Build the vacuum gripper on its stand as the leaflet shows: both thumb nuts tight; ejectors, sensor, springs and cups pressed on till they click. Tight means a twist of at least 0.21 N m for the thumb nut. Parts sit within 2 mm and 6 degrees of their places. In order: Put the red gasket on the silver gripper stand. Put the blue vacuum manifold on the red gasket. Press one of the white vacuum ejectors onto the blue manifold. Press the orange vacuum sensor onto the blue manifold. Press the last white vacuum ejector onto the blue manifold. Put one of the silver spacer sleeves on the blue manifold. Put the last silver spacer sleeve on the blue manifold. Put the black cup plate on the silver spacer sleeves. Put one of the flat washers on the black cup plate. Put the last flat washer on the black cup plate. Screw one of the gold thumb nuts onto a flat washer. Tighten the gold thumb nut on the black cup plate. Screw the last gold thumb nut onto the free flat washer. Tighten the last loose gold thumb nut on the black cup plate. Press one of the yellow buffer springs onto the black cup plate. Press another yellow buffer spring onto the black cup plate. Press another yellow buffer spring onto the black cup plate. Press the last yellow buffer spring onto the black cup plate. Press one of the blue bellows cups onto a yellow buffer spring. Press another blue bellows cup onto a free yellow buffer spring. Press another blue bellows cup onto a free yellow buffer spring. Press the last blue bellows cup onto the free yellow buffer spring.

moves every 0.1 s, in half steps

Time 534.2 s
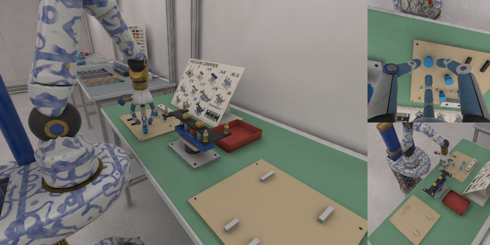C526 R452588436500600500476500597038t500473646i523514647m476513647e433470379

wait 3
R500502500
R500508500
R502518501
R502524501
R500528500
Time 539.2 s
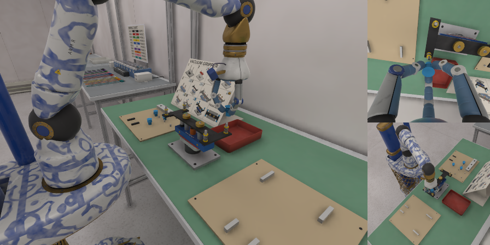C526 R530552384500600500476500597018t500482646i515508646m485508646e452475363

R498506499
R498510499501500498500
R498510499
R498508499502500499500
R498510499
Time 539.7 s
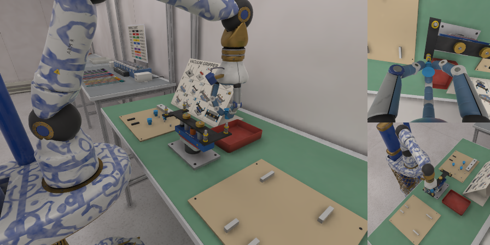C526 R529555384501600501476499597018t500482646i515508646m485508646e452474363

R500510500501500498500
R500510500
R500510500
R500510500
R500510500
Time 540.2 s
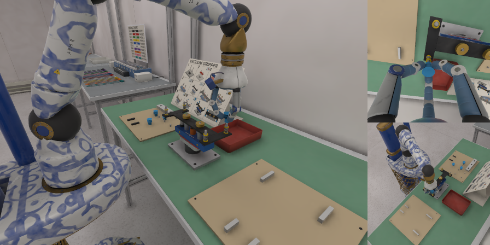C526 R529558384502600501476499597018t500482646i515508646m485508646e452474363

R500510500
R500510500
R500510500
R500510500
R500512500
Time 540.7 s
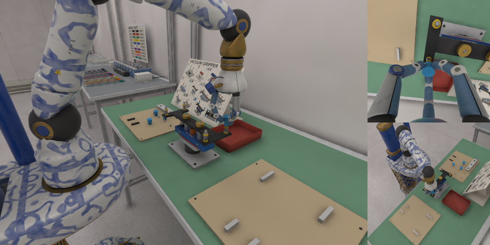C526 R529561384502600501476499597018t500482646i515508646m485508646e452475363

hold
R500504500
R500502500
Rt500512494i485493492m513491492
Rt500514494i483492491m516490491
Rt500507497i491496496m508495496
R500500500t500499500i500499500m501500500
Ri501500500m499500500
R500500500t500498500i501501500m499501500
Rt500498500i502501500m498501500
Rt500497500i502501500m498501500
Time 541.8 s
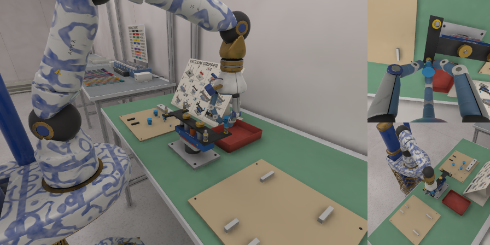C526 R529561384502600501476499597024t500479646i517509647m482510647e453475363

Rt500494500i507504500m494503500
Ri506504500m495503500
hold
hold
R500488500
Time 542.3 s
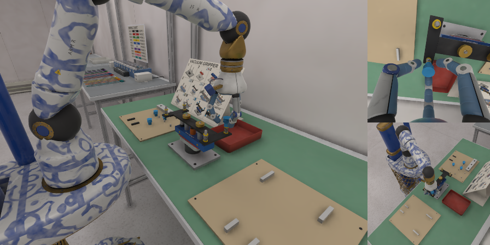C526 R529561384502600501476499597036t500474646i523513647m477513647e453475363

R497474503t500499500m499501500
R490458516500498500500
R478450536500494500500
R458460565500488500500
R441480590499484502500
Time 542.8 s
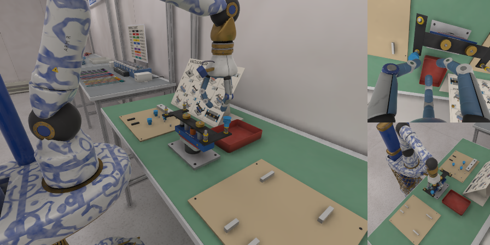C526 R522551394502600501470499595038t500473646i523513647m477513647e447472365

R433494602499482502500
R433500604499482502500
R433500604499482502500
R432500606500480500500
R432500606500480500500
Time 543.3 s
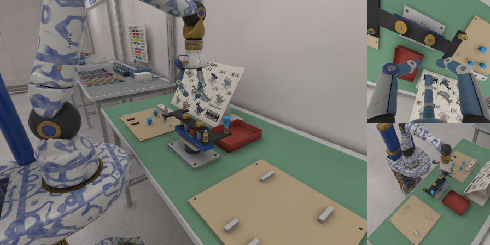C526 R503551423502600500454501589038t500473646i523513647m476513647e441470371

R433502604501482502500
R433508602501482502500
R433514602502482501500
R433522602500482500500
R436534601499480502500
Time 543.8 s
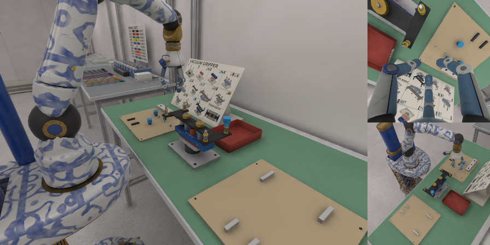C526 R484555450501600500439501579038t500473646i523513647m476514647e443473381

R439550596501480502500
R444566586502482501500
R455584569502482501500
R467598553502482501500
R481596534502486501500
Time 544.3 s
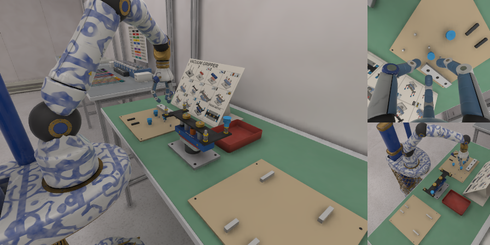C526 R471576470500600499426500568038t500473646i523513647m476514647e449482396

R490584516502492501500
R497560505502496499500
R500536500
R501516498
hold
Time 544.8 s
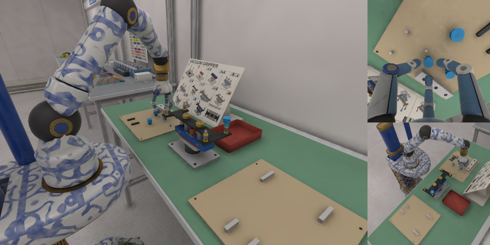C526 R470588471500600500425500566038t500473646i523513647m476514647e452487402

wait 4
R500500500
hold
hold
R500504500
R500508500
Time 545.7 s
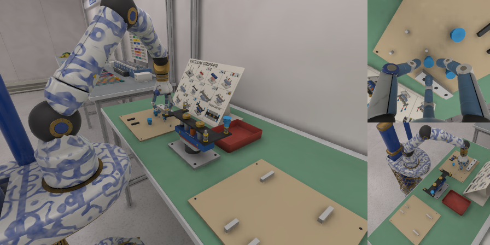C526 R470588471500600500425500566038t500473646i523513647m476514647e453487402

R500516500
R498524499
R498528499
R500526500
R500518500
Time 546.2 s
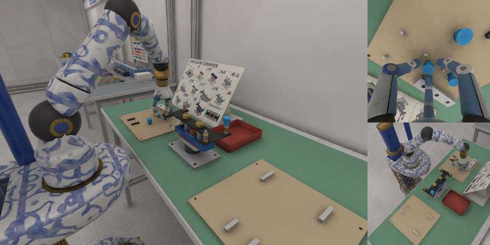C526 R470595471500600500425500566038t500473646i523513647m476514647e454489404

R500508500t500502500i497498500m503499500
R500504500t500504500i495497500m504497500
Rt500504500i495497500m504497500
R500502500t500504500i495497500m505497500
Rt500504500i495497500m505498500
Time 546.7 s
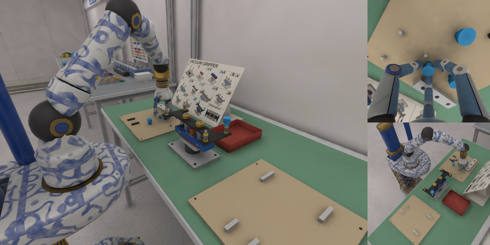C526 R470596471500600500425500566026t500478646i517510647m482510647e454489404

Rt500504501i495497500m505498500
Rt500504501i495497500m505497500
Rt500501500i498499499m501499500
Rt500506497i491495495m508495496
R500498500t500512493i483490489m516491490
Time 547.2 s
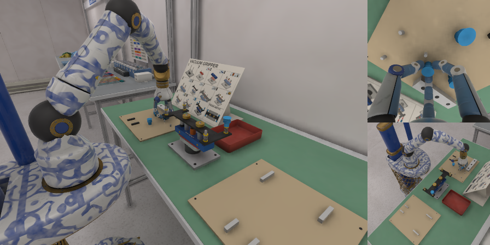C526 R470596471500600500425500566019t500481647i514508647m485509647e454489404

R501488498t500517491i479488486m521488486
R501472498t500516492i480488487m520489487
R501446498500502500500t500510495i486492492m514493492
R503420495500506500500m514493493
R507398481500510500500t500511495i485491492m515492492
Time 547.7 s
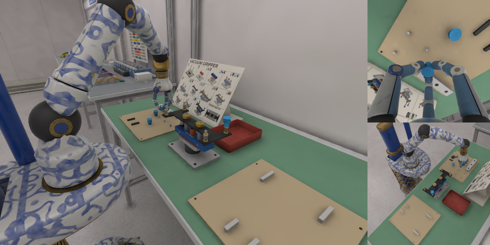C526 R471582470500600501427500568018t500481646i514508646m485508646e451485400

R513388466499516502500t500513494i483490490m517491490
R521392446499518502500t500515493i481489489m519490489
R530402427498518501500i480489488m519489488
R536420410498518501500
R541438399498518501500
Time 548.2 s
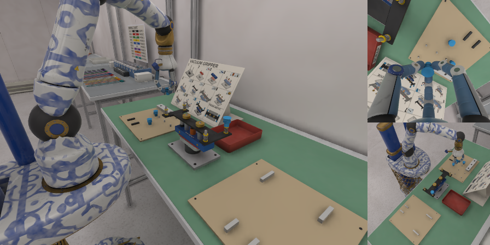C526 R479556452500600501439499579018t500482646i513508646m485508646e442474384

R544456390498518501500
R546468384498518499500
R548482380500518500500
R549490379499518502500
R549496379498518501500
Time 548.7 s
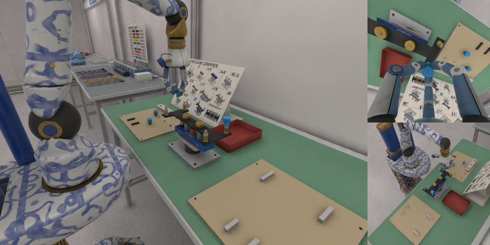C526 R492550421500600501453499588018t500482646i513508646m485508646e431468370

R548500380498518501500
R548500380498518499500
R549500379498518499500
R548500380498518499500t500515492i482488488m520490488
R547502384498518499500
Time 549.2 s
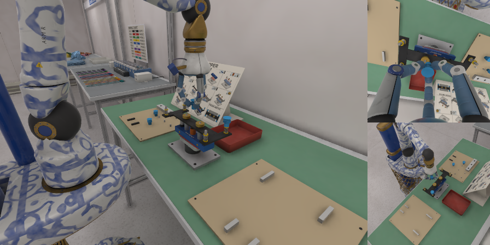C526 R505550388500600501468499595018t500482646i514507646m486508646e430467365

R542504397498516499500
R533508416498512499500
R520512447498508499500
R511516474t500513494i484490491m516491491
R505510491498500499500t500514494i483490490m517490490
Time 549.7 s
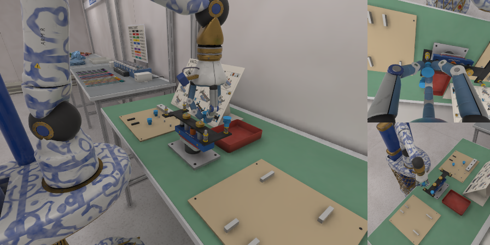C526 R512553372500600501476499597018t500482646i514507646m486509646e434468362

hold
R500500500t500511496i487492493m514493493
Rt500511495
hold
hold
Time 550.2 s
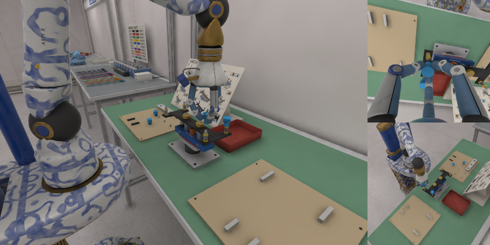C526 R512553372500600500476500597018t500482646i514507646m486509646e434468362

hold
R500502500
R498506499499500498500
R499508498
R499508498499500498500
R501510498499500498500
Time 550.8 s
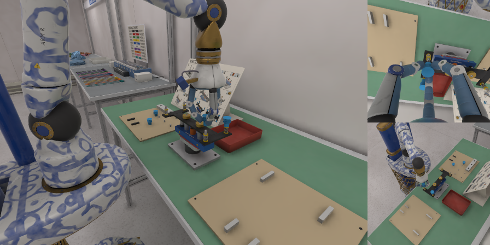C526 R512555372501600499476501597018t500482646i514507647m486509646e434468362

R498510499499500498500
R498510499m513492493
R500508500
R500510500
R500510500
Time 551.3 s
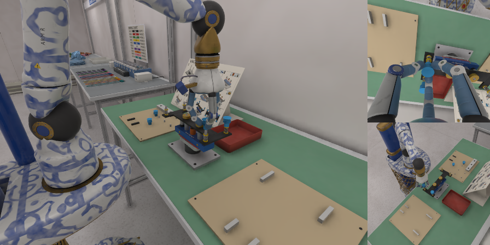C526 R512557372502600499476502597018t500482646i514507646m485509646e434468362

R500510500
R500510500
R500510500
R500508500
R500508500
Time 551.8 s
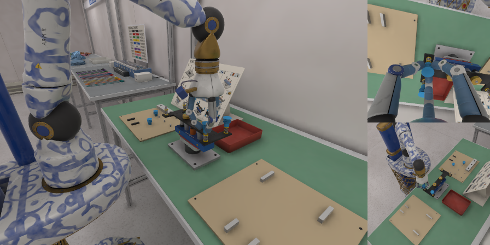C526 R512560372502600499476502597018t500482646i514507646m485509646e435468362

R500510500
R500508500
hold
Rt500513494i484491491m515490491
Rt500514493i482490490m517489490
Rt500516492i481489488m519488488
Rt500508497i490494495m510494495
Rt500499500i500500501m500500501
R500500500t500499500i501500500m499500500
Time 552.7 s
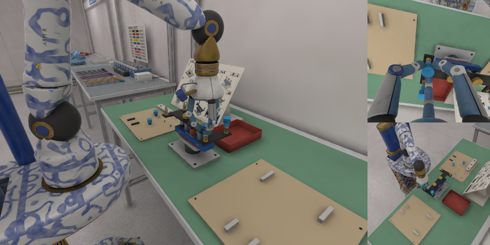C526 R512561372502600499476502597020t500480646i515508647m484509647e435468362

Rt500498500i501501500m499501500
Rt500498500i502501499m499501499
Rt500498500m498501500
Rt500494500i508505500m493503500
Rt500496500i507504500m494503500
R500498500t500497500
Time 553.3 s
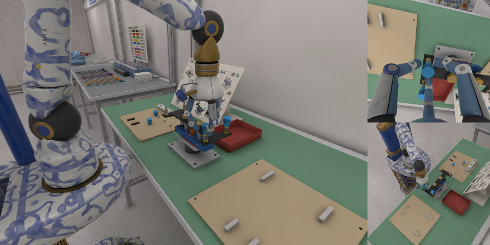C526 R512561372502600499476502597035t500474646i522512647m478512646e435468362

hold
R500494500
R500484500
R497472505t500499500i500501500
R489456520
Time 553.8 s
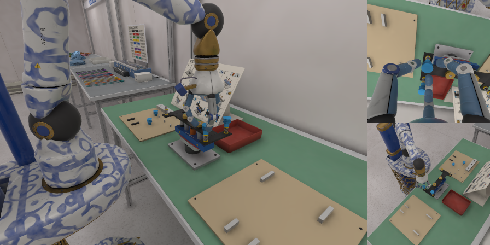C526 R511557373502600499476502597037t500473647i523513647m477513646e434468362

R472452542
R452468572
R437486595
R433494604
R433498604501500502500
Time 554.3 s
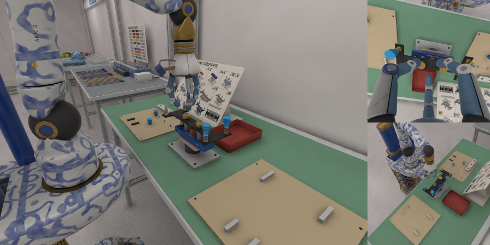C526 R496551395503600498476502597038t500473647i523514647m477513646e423466364

R433500602
R433502604
R431502604
R433504604
R433508604
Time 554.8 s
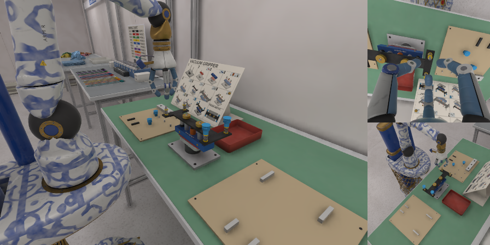C526 R477551423502600498476502597038t500473647i523514647m477513646e421466367

R433516604503500503500
R433528602
R438540599e550512538
R442556592501500502500
R449572582
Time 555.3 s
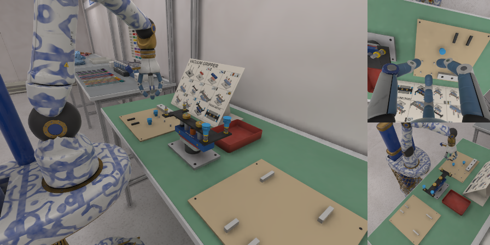C526 R460562449501600499476501597038t500473647i523514647m477513646e432469377

R457592567
R468600549
R482594528
R492578514
R497552505
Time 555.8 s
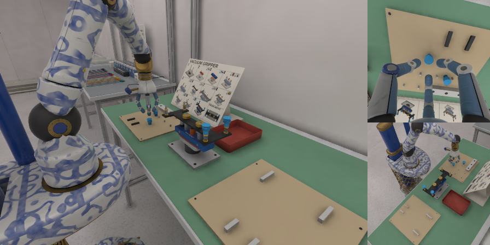C526 R453585458500600499476501597038t500473647i523514647m477513646e443477391

R498530499
R501512498
hold
R502500501
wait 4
R500504500
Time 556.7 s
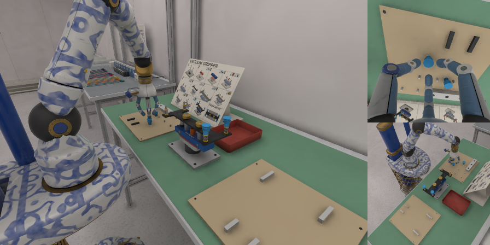C526 R453588458500600500476500597038t500473647i523514647m477513646e444478393

R500508500
R500516500
R500524500
R500528500
R500526500
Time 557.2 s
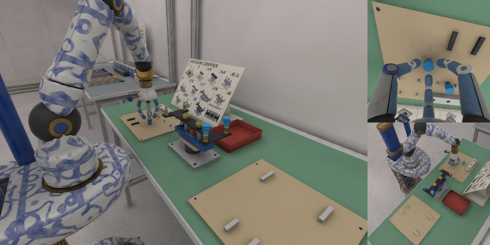C526 R453593458500600500476500597038t500473647i523514647m477513646e446479395

R500518500
R500510500t500503500i498498500m502499500
R500504500t500505500i496497500m504498500
R500502500t500505500
Rt500505500i496498500m504498500
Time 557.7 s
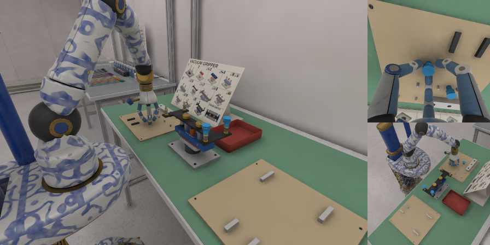C526 R453596459500600500476500597030t500477647i520512647m480511646e447481397

Rt500505500i496498500m504498500
Rt500505500i496498500m504498500
Rt500505500i496497500m504498500
Rt500501500i499499500m501500500
Rt500506497i492495496m508495496
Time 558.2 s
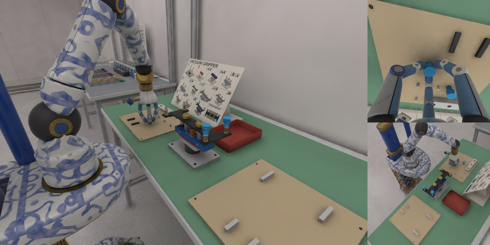C526 R453596458500600500476500597022t500482647i517510647m483510647e447480397

R500498500t500512494i484491491m515491491
R500490500t500516491i479488487m520488487
R500476500t500515492m519489489
R501454498i481489488m519490489
R502432499
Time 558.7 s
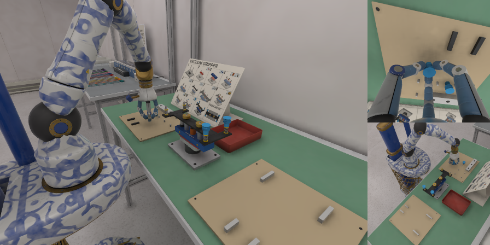C526 R453590458500600500476500597018t500484646i515509646m485508646e445478394

R505408495i482488489
R512394493
R522388487
R534390480499500502500
R550402468
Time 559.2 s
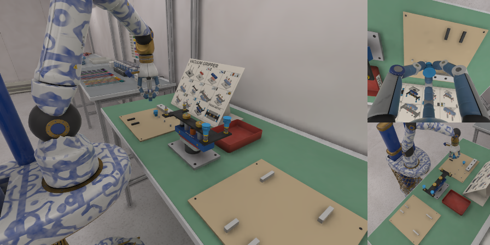C526 R458563456500600501476499597018t500484646i515509646m485509646e436471382

R567420458
R584446448
R597472441
R601490440
R598498441
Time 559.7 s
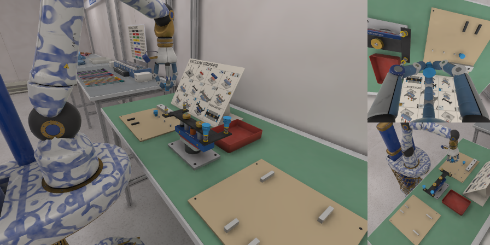C526 R481550442500600501476499597018t500484646i515509646m485509646e437470376

R584504448
R567508458
R540514473
R520516489
R507510496
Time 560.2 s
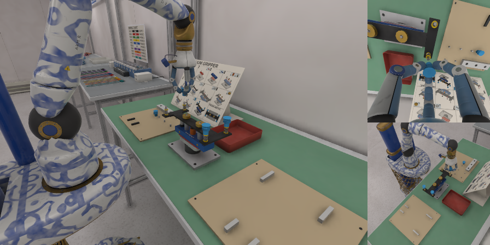C526 R497553433499600500476500597018t500484646i515509646m485509646e443472374

hold
hold
hold
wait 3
R498502499
R498506499504500499500
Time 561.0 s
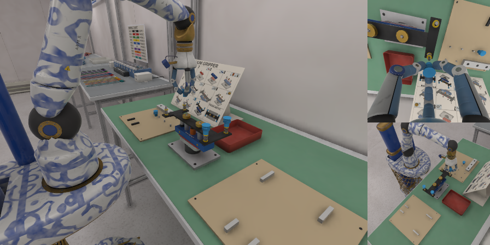C526 R497553433500600500476500597018t500484646i515509646m485509646e443472374

R498508499506500500500
R497508497
R499508498504500501500
R499510498
R498510499502500499500
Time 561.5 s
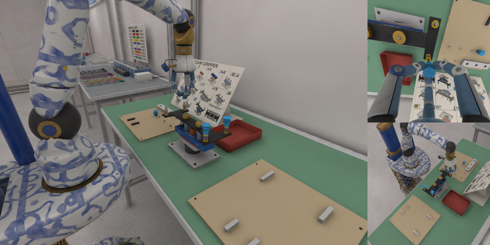C526 R496556432500600504476496597018t500484646i515509646m485509646e442471373

R498510499
R498510499
R500510500
R500510500
R500508500
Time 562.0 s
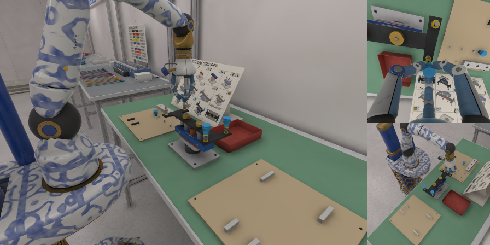C526 R496559432500600505476496597018t500484646i515509646m485509646e442471373

R500508500
R500510500
R500510500
R500510500
R500508500
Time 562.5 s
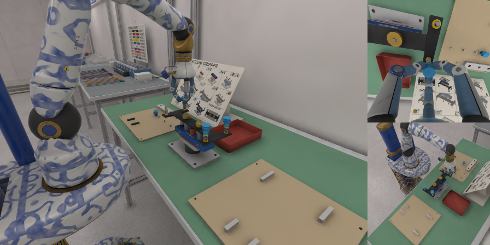C526 R496561432500600505476496597018t500484646i515509646m485509646e443471374

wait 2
R500500500t500511494i487491492m515492492
Rt500504498i495497498m505497498
Rt500499500i501500500m499500500
Rt500499500i501501500m499501500
R500500500t500499500i501501500m499501500
Rt500498500i502501500m499501500
Rt500494500i505503500m495503500
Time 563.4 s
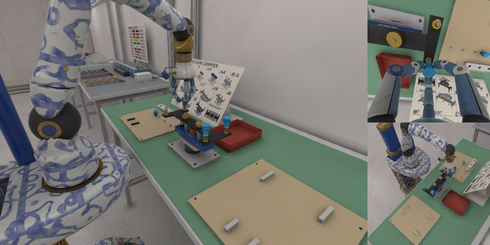C526 R496561432500600505476496597024t500480646i517510646m482510646e443472374

Rt500493500i505503500m495503500
Ri504502500
R500492500
R500480500
R492466508t500499500i501501500m499501500
